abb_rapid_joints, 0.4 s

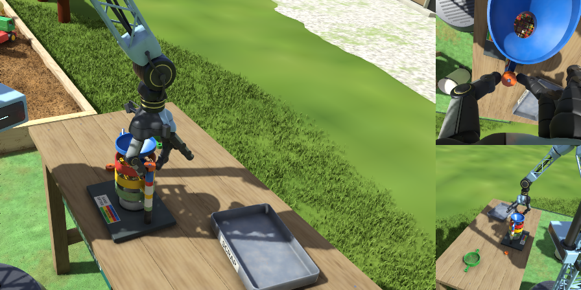R joints -20 33 25 120 -25 32 -16, 486 360 978, 0 0 -100, 21 98 0, 30, tips 0 -27 175, 30 118 163, 0 26 178, -30 115 165. Torso joints 584. Base. Camera 1096 -392 1652, -41 75 -52, 83 54 12
MoveAbsJ [-19.8,32.8,24.6,119.6,-24.8,32.4,-15.8], vmax, fine, tool0;
g_MoveTo 29.6;
Set_thumb [0.0,-26.5,174.9];
Set_index [30.3,117.5,162.7];
Set_middle [0.0,26.3,177.8];
Set_ring [-30.3,115.4,165.0];
Set_torso [584.3];
Set_base [0.0,0.0,0.0];

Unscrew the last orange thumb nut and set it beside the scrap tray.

MoveAbsJ [-29.0,30.9,13.4,119.6,-13.4,30.8,23.1], vmax, fine, tool0;
g_MoveTo 34.4;
Set_thumb [0.0,-30.3,175.9];
Set_index [30.3,124.8,156.4];
Set_middle [0.0,27.2,178.8];
Set_ring [-30.3,124.2,157.1];
Set_base [0.2,0.0,0.0];
